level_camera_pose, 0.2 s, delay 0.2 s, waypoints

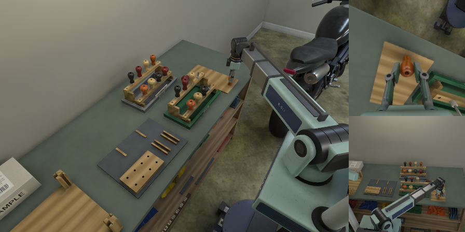R 345 813 1060, 0 100 0, -18 0 -98, 34. Base. Camera 1732, -1 74 68, 100 1 0
R586703515500600500482500402034 B500500500

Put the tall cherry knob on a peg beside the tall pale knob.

R574676511500600500482500402001
